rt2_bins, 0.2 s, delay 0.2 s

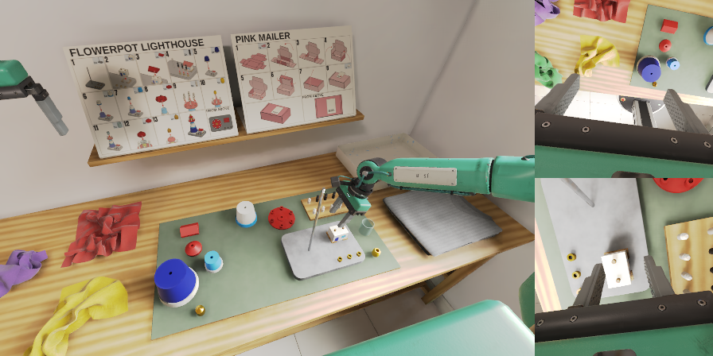R 542 -378 905, 0 33 -94, 100 -1 0, 51. L 625 327 1307, 0 0 -100, 0 -100 0, 110. Base. Head -15 44. Camera 134 -23 1556, 70 -18 -69, -26 -97 0

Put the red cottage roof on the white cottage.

0 145 165 140 128 128 111 69 128 128 128 128 128 128 0 128 128 128 128 128
